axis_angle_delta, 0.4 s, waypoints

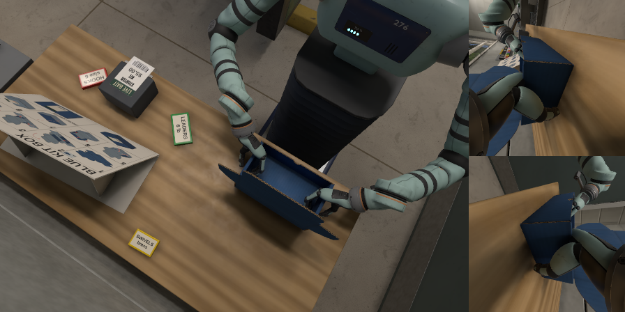R 463 -100 879, 56 4 -83, 2 100 6, 24, tips 13 21 104, 18 58 105, 3 57 105. L 467 122 880, 56 -5 -83, -1 100 -7, 24, tips 13 -21 104, 18 -58 105, 3 -58 105. Base. Camera 699 -34 1732, -27 -13 -95, -54 84 4

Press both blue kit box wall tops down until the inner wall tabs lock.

right position: 0.2 -0.3 -1.1; rotation: -0.82 -0.54 0.21 3.7; gripper: 2.4; thumb: -0.1 0.1 0.0; index: 0.1 0.0 0.0; middle: 0.0 0.0 0.0
left position: 0.0 0.2 -1.1; rotation: 0.83 -0.53 -0.16 4.2; gripper: 2.5; thumb: 0.0 0.1 0.0; index: -0.1 0.0 0.0; middle: 0.0 0.0 0.0
base: 0.0 0.0 0.0
